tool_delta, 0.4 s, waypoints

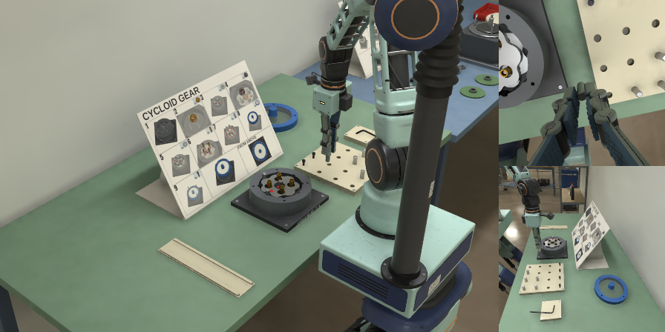R 210 940 1530, 1 100 0, 62 -1 79, 11. Base. Camera 1064, 0 55 84, 100 0 0

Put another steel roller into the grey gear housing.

R507396505501500500489
